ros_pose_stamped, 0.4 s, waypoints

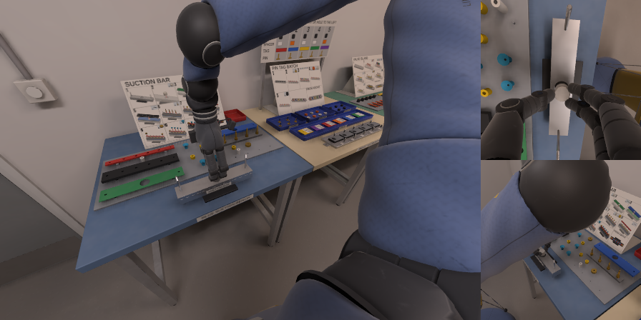R 516 -150 71, -1 0 -100, -100 0 1, 19, tips 0 -22 177, 15 21 178, -15 19 178. Base. Camera 130 -45 428, 69 -36 -63, -47 -88 0
pose: {position: {x: 0.5156, y: -0.1499, z: 0.0713}, orientation: {x: 0.708, y: -0.707, z: 0.000, w: 0.004}}
gripper: {position: 0.0194}
thumb: {thumb_x: 0.0000, thumb_y: -0.0219, thumb_z: 0.1767}
index: {index_x: 0.0152, index_y: 0.0213, index_z: 0.1779}
middle: {middle_x: -0.0152, middle_y: 0.0187, middle_z: 0.1778}
base: {forward: 0.0000, left: 0.0000, turn_left: 0.000}

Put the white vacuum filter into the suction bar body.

pose: {position: {x: 0.5150, y: -0.1510, z: 0.0615}, orientation: {x: 0.708, y: -0.707, z: 0.000, w: 0.004}}
gripper: {position: 0.0046}
thumb: {thumb_x: 0.0000, thumb_y: -0.0139, thumb_z: 0.1744}
index: {index_x: 0.0152, index_y: 0.0116, index_z: 0.1744}
middle: {middle_x: -0.0152, middle_y: 0.0141, middle_z: 0.1760}
base: {forward: -0.0002, left: -0.0001, turn_left: 0.000}
